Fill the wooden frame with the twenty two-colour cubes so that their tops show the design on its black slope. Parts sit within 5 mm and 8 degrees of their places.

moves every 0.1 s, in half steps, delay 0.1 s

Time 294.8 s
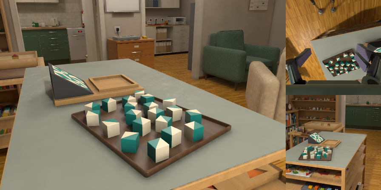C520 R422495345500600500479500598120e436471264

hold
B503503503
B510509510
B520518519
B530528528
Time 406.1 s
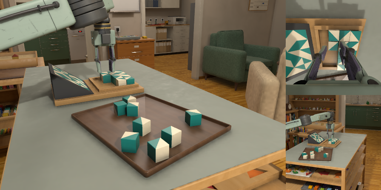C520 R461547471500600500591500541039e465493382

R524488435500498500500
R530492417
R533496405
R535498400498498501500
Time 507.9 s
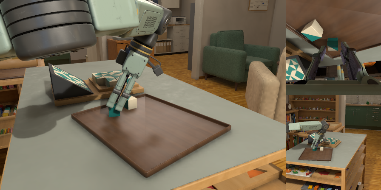C520 R478555399464593496511500401044e469499317

R497484499505500461500
R497486497505500461496
R496490500504500463500e482480473
R496494500504500468500e492506477
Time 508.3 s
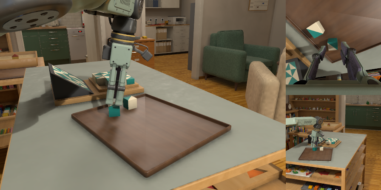C520 R477553398487599498511500401040e464491311

R498498501503500477500
R500500500503500486500
R500500500501500493500
hold
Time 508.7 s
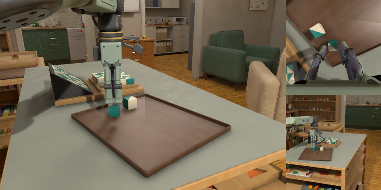C520 R477553398500600500511500401040e463491309

hold
R498514501500494500500
R497526503500488500500
R497528503
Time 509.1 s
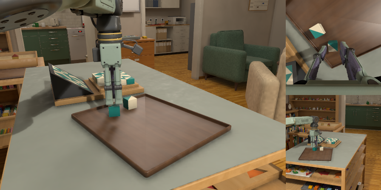C520 R477556399500600500516500401040e464492309

R498516501500496500500
R500506500
hold
hold
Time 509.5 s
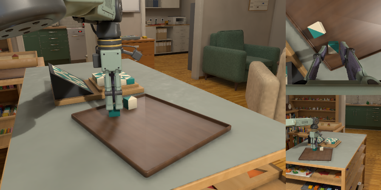C520 R477558399500600500517500401040e464493309

R500500500500500500489
hold
hold
hold
R500500500500500500496
